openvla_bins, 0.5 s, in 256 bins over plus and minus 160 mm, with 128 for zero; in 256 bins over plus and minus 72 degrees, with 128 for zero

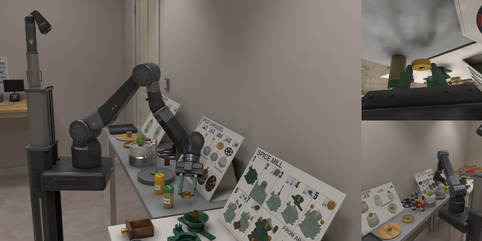R 22 285 1375, -14 87 -47, 98 5 -20, 41. Camera 641, 2 -97 -22

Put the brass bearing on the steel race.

113 33 142 128 141 131 71
